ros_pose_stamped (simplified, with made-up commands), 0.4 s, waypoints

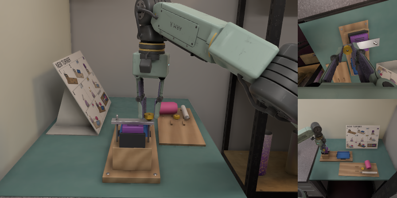R 670 -43 172, 0 0 -100, 99 -13 0, 24. Base. Camera 636 628 392, 5 -96 -27, -100 -6 3
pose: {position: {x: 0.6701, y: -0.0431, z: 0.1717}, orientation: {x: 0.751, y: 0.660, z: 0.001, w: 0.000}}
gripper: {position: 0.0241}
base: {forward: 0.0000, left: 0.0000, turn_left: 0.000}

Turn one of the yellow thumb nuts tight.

pose: {position: {x: 0.6707, y: -0.0431, z: 0.1718}, orientation: {x: 0.753, y: 0.659, z: 0.001, w: 0.000}}
gripper: {position: 0.0114}
